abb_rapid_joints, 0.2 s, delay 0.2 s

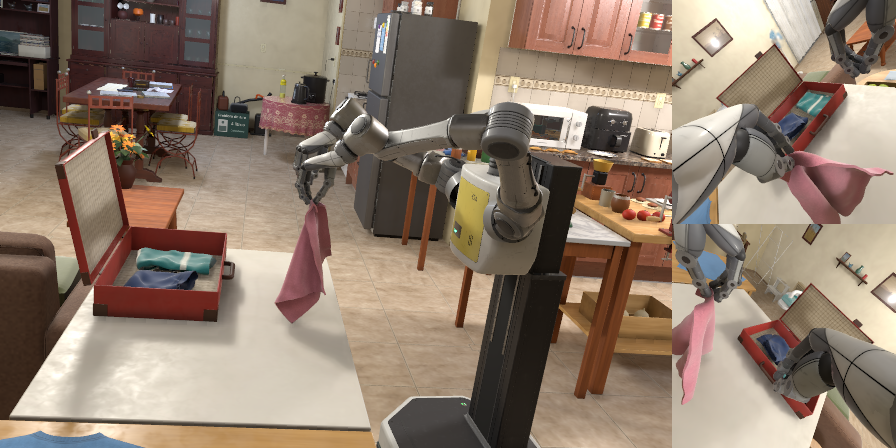R joints 93 54 -59 120 71 -85 70, 620 -51 337, 8 3 -100, 95 30 8, 0, tips 18 45 134, 25 59 136, 6 57 136, -11 54 131. L joints 135 70 -120 119 92 -37 50, 640 159 336, 8 -4 -100, -89 44 -9, 2, tips 17 -43 133, 25 -61 135, 6 -62 136, -11 -57 131. Torso joints 604. Base. Camera 942 1751 762, -22 -93 -29, -97 19 11
T_ROB_R: MoveAbsJ [92.8,53.6,-58.7,119.6,70.9,-85.1,69.7], vmax, fine, tool0;
T_ROB_R: g_MoveTo 0.0;
T_ROB_R: Set_thumb [17.6,44.8,134.3];
T_ROB_R: Set_index [24.7,58.8,135.5];
T_ROB_R: Set_middle [6.3,56.9,135.8];
T_ROB_R: Set_ring [-11.2,54.5,131.1];
T_ROB_L: MoveAbsJ [134.6,70.0,-120.2,118.6,92.5,-36.5,50.1], vmax, fine, tool0;
T_ROB_L: g_MoveTo 1.8;
T_ROB_L: Set_thumb [17.5,-43.5,133.1];
T_ROB_L: Set_index [24.7,-61.0,135.3];
T_ROB_L: Set_middle [6.4,-61.9,135.6];
T_ROB_L: Set_ring [-11.2,-56.6,131.2];
Set_torso [604.3];
Set_base [0.0,0.0,0.0];

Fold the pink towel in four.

T_ROB_R: MoveAbsJ [96.0,52.2,-59.9,117.5,71.8,-86.8,72.1], vmax, fine, tool0;
T_ROB_R: g_MoveTo 0.4;
T_ROB_R: Set_thumb [18.5,58.4,129.6];
T_ROB_R: Set_index [23.9,50.5,132.7];
T_ROB_R: Set_middle [6.3,51.6,133.5];
T_ROB_R: Set_ring [-11.2,55.5,131.1];
T_ROB_L: MoveAbsJ [135.6,70.5,-119.3,116.9,95.6,-38.7,47.4], vmax, fine, tool0;
T_ROB_L: g_MoveTo 0.0;
T_ROB_L: Set_thumb [18.5,-57.5,128.2];
T_ROB_L: Set_index [23.3,-52.4,132.1];
T_ROB_L: Set_middle [6.1,-56.8,133.3];
T_ROB_L: Set_ring [-11.2,-55.6,131.2];
